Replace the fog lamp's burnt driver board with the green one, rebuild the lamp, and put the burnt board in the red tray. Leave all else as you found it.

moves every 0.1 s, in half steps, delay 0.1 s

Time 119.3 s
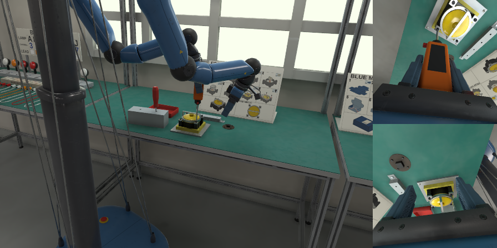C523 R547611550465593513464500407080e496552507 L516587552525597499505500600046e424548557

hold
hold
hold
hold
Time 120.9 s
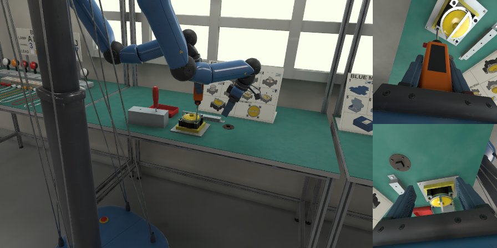C523 R547611550465593513464500407080e496552507 L516588551526597500503499600046e423549556

hold
L497510504498502502500
L498502502498496500500
L500498502500492500500
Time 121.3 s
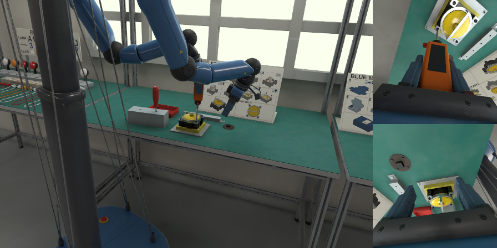C523 R547611550465593513464500407080e496552507 L516588552526597499503500600046e423549556

L500496502500492500500
L498488502500494500500
L500480500500498498500
L511476504500508498500
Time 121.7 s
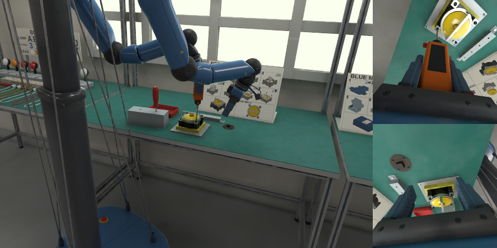C523 R547611550465593513464500407080e496552507 L516587552526597500498500600046e423549556

L524478511500516500500
L541482528500512500500
L548488544
L529494563
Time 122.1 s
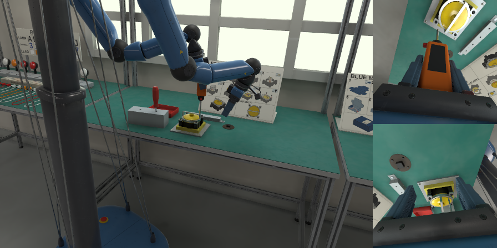C523 R547611550465593513464500407080e496552507 L521583555526597499505500600046e428546558

L502502572
L487508557
L485512534
R498498500 L489518512
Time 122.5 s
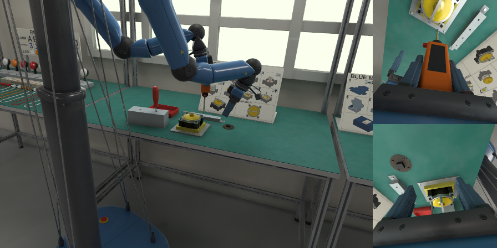C523 R548611550465593513464500407080e496552507 L525583567526597498505500600046e431544563

L496522501502500502500
L500524498501500504500
L498526500501500506500
hold
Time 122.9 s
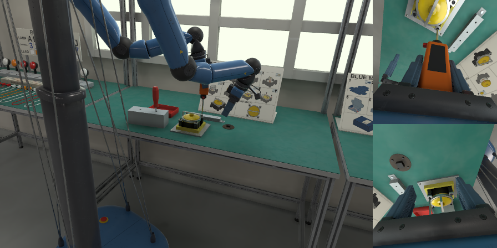C523 R547611550465593513464500407080e496552507 L523587570526597499506500600046e430544564

hold
L496526501
hold
hold
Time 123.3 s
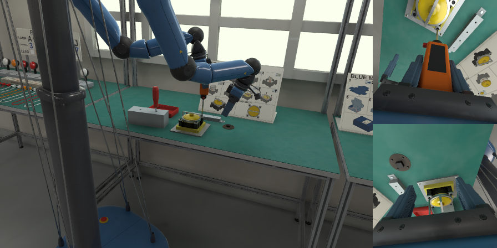C523 R547611550465593513464500407080e496552507 L524587570525597499506500600046e431544564

hold
hold
hold
hold
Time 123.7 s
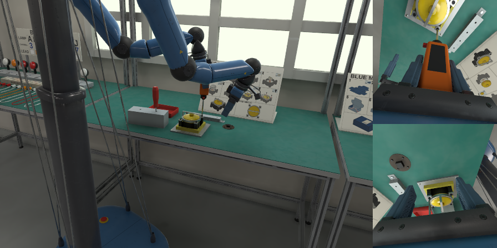C523 R547611550465593513464500407080e496552507 L524587570525597499505500600046e431544564

hold
hold
L496524501500500502500
hold
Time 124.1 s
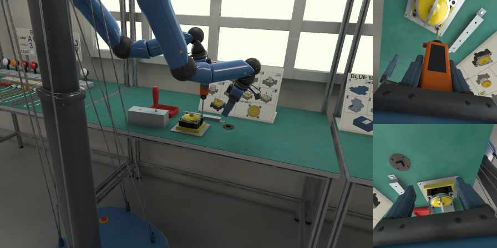C523 R547611550465593513464500407080e496552507 L524587570525597499506500600046e431544564

hold
hold
hold
hold
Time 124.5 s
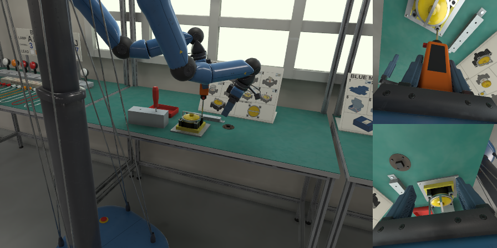C523 R547611550465593513464500407080e496552507 L524587570525597499505500600046e431544564

hold
hold
hold
hold
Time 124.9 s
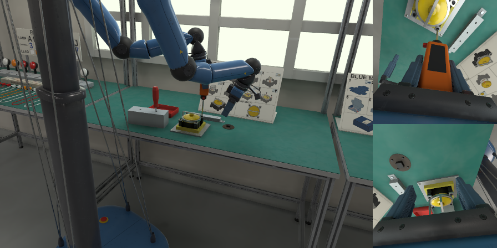C523 R547611550465593513464500407080e496552507 L524587570525597499505500600046e431544564

hold
hold
hold
hold
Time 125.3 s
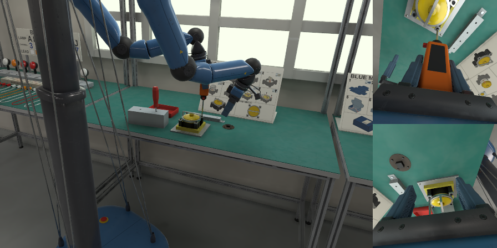C523 R547611550465593513464500407080e496552507 L524588570525597499505500600046e431544564

L496518499
hold
hold
hold
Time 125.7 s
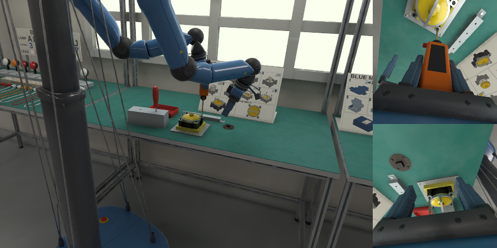C523 R547611550465593513464500407080e496552507 L523588570525597500504499600047e430544563

hold
L498510502498500502500
L498504502498496500500
L500500502498494498500
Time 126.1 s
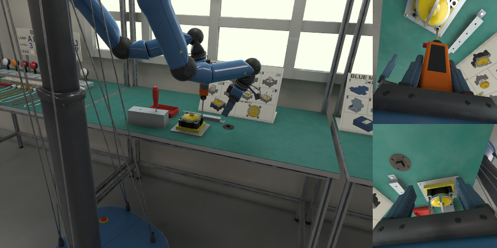C523 R547611550465593513464500407080e496552507 L523588570525597500503499600046e430544563

L500496502500490498500
L500488500
L498480500
L491476502500508500500
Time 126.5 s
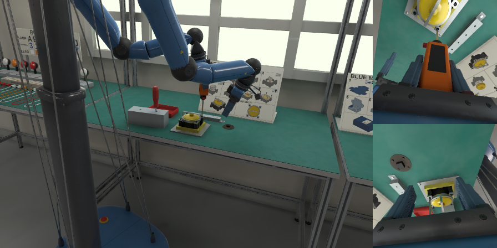C523 R547611550465593513464500407080e496552507 L523587571526597500498500600046e430545563

L478478506500516500500
L461482513500512500500
L443490521
L434496526
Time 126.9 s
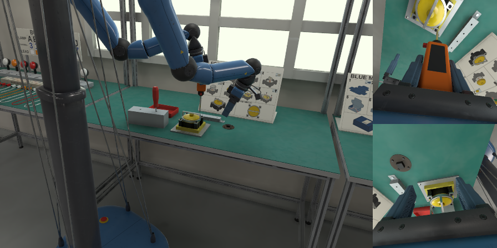C523 R548611550465593513464500407080e496552507 L519583572526596499505500600046e426547564

L434502524
L452510515
L474514509
L491520504
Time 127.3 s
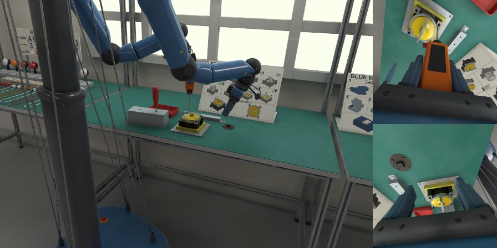C523 R547611550465593513464500407080e496552507 L506583577526596498505500600046e416552565

L498522500
L498524500499500504500
L498526500501500504500
L496528499
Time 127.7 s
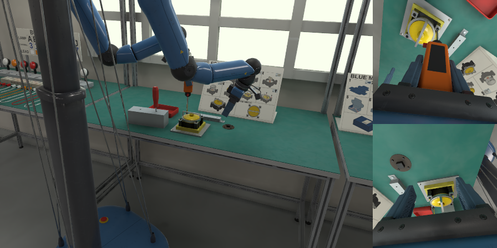C523 R547611550465593513464500407080e496552507 L505587578525597498505500600047e415552565

L496528501499500504500
hold
hold
hold
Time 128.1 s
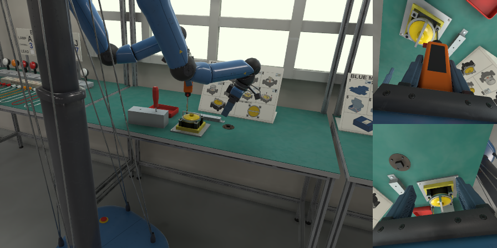C523 R547611550465593514464500407080e496552507 L505587578526597499505499600046e415552565

L496526499
hold
hold
hold
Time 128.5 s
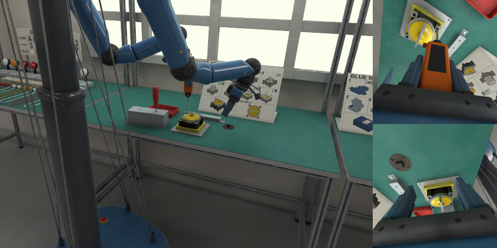C523 R547611550465593513464500407080e496552507 L505587578525597499505500600046e415552565

hold
hold
hold
L496524501500500502500
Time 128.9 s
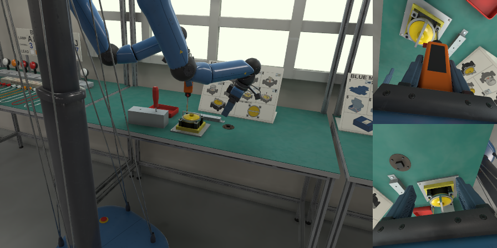C523 R547611550465593513464500407080e496552507 L505587578525597499505500600046e415552565

hold
hold
hold
hold
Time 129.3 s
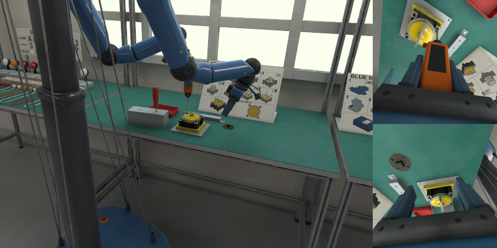C523 R547611550465593513464500407080e496552507 L505587578525597499505500600046e415552565

hold
hold
hold
hold
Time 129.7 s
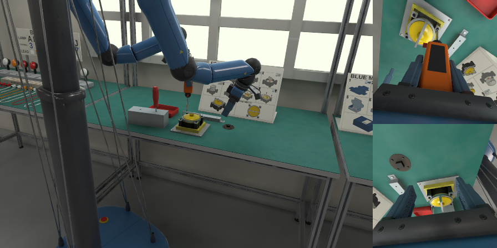C523 R547611550465593513464500407080e496552507 L505587578525597499505500600046e415552565

hold
hold
hold
hold
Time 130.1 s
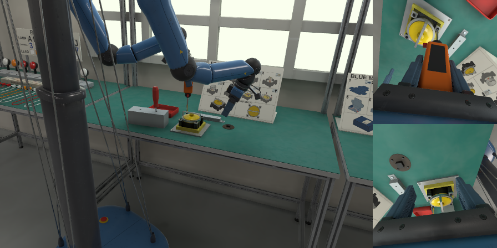C523 R547611550465593513464500407080e496552507 L505588578525597499505500600046e415553565

hold
hold
hold
hold
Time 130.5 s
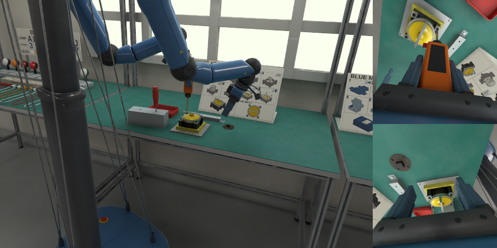C523 R547611550465593513464500407080e496552507 L505588578525597499504500600046e414553565

hold
L498518500
L498516500
L498510500498500500500
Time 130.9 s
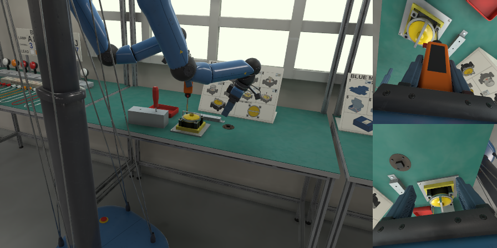C523 R547611550465593513464500407080e496552507 L505588578526597500503500600046e414553565

L498502500498496500500
L500498500500492500500
L500494500500490500500
L500486500
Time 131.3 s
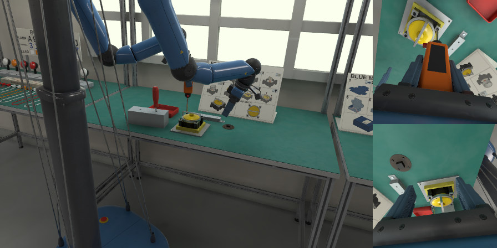C523 R547611550465593513464500407080e496552507 L505588578526597500500500600046e414553565

L498478500
L493474503
L482474509500504500500
L455480522500508500500
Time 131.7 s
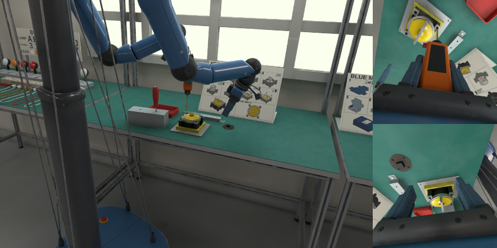C523 R547611550465593513464500407080e496552507 L504583579526597500498500600046e414553565

R500500502500500500460 L430486535500510500500
R502504511499500496460 L414492542500512500500
R506508524496500489460 L410496544500512500500
R510514541494500480500 L408500543500512500500
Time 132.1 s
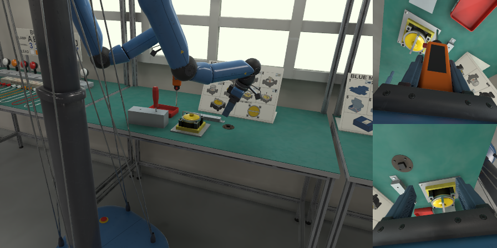C523 R548612552467594513464500407080e496552507 L489581587526597498506500600046e405556566

R518520554491500474500 L407500537500512500500
R521522559490498469464 L405500518500512500500
R521524557490498469500 L405500498500512500500
R517528546491500472500 L408500472500512502500
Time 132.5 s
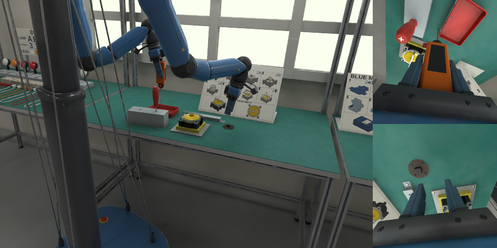C523 R552616563486599505465500406040e496551513 L468581593526596496515500599046e390559564

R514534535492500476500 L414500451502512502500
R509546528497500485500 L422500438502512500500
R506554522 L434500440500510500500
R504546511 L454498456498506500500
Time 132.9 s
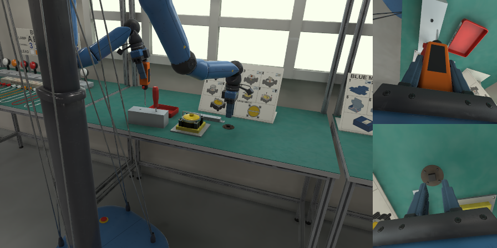C523 R555626571500600500465500406028e496549519 L450581583526597494524499597046e373559555

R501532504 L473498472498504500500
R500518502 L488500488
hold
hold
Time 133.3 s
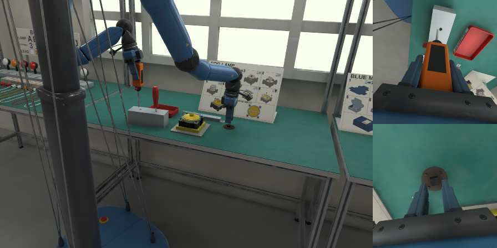C523 R555632572500600500465500406028e499547522 L444581578526596493526500596046e364558551

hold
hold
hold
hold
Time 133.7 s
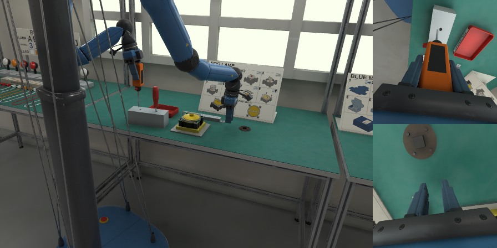C523 R555631572500600500465500406028e499547522 L444581578526596493526500596046e364558551

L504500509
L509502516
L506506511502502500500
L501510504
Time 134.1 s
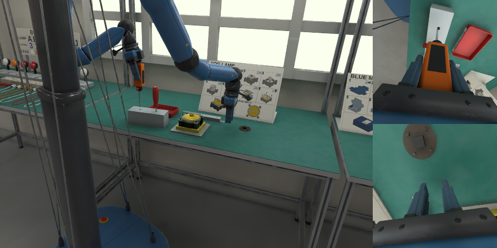C523 R555631572500600500465500406028e499547522 L445582580526596493526500596046e365558552

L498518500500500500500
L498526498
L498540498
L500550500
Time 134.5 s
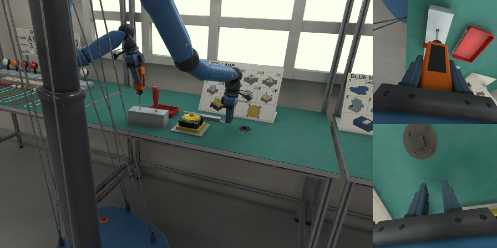C523 R555632572500600500465500406028e499547522 L446586580525597493527500596046e364558551

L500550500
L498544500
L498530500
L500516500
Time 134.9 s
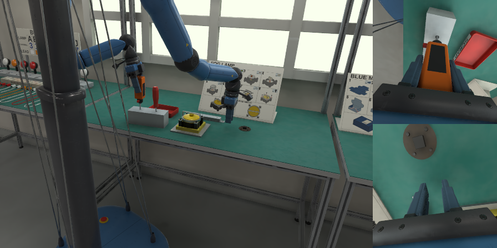C523 R555632572500600500465500406028e499547522 L446598580525597493527500596046e361557549

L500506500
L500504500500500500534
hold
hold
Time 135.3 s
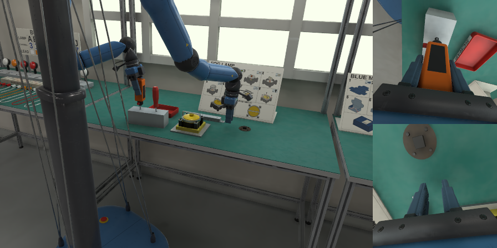C523 R555631572500600500465500406028e499547522 L446601580525596493527500596046e361557549

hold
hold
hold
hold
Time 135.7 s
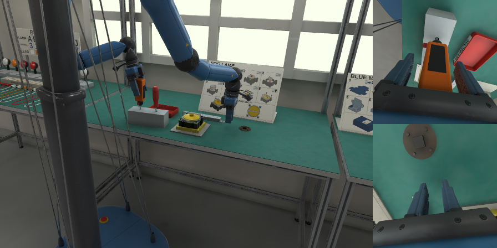C523 R555632572500600500465500406028e499547522 L446600580525596493527500596081e361557549

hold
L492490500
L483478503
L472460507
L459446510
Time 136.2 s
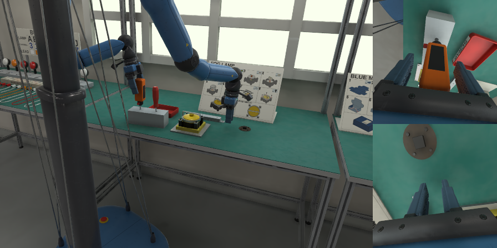C523 R555632572500600500465500406028e499547522 L443597581525597493527500596080e360557548

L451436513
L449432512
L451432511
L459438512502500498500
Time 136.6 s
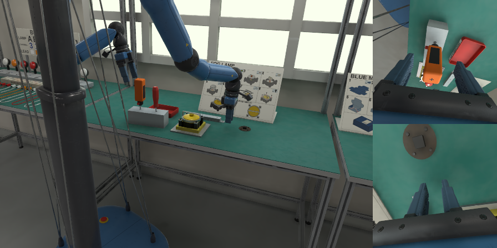C523 R555631572500600500465500406028e499547522 L433583584526596493527500596080e359556543

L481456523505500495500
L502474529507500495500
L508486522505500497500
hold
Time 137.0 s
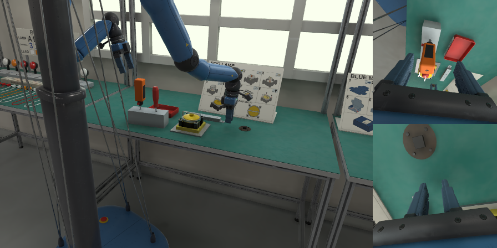C523 R555631572500600500465500406028e499547522 L430574589529596497527495596080e362556542

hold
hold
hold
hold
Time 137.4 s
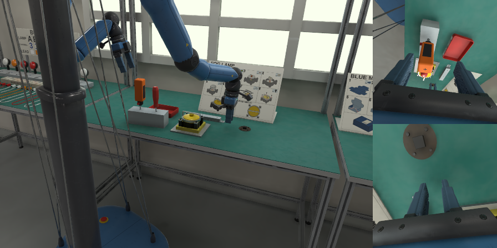C523 R555631572500600500465500406028e499547522 L430574589529596497527495596080e363557542

R511500498
R524500494 L500500500
R542498492500498500500
R559498489500496500500
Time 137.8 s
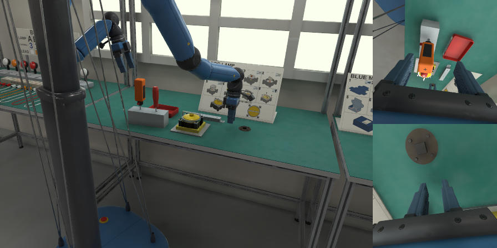C523 R558632572500600500465500406028e501546523 L430574589529596497527495596080e363557542

R568498487500496500500
R565500488500496500500
R551498492501498496500
R531496496501498494500
